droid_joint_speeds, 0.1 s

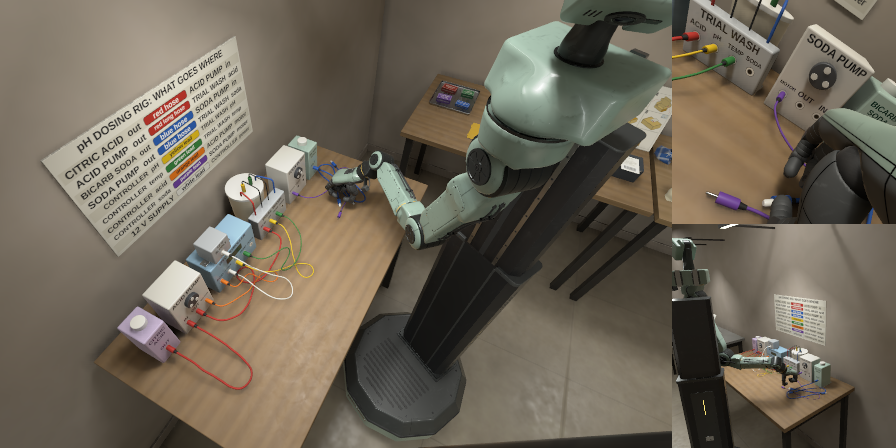R joints 108 15 76 33 -68 -52, 28 -555 906, 10 0 -100, 48 -88 4, 12, tips 22 34 129, 23 78 131, 8 53 89, -13 48 79. Torso joints 830. Base. Camera 629 222 1976, -37 -50 -78, -82 57 3

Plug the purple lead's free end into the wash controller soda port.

[0.02, 0.01, -0.04, 0.01, 0.01, -0.03, 0.89, 0.000, 0.000, 0.000, 0.000, 0.000, 0.000, 0.000, 0.000, 0.000, 0.000, 0.000, 0.000, 0.000, 0.000, 0.000, 0.00]
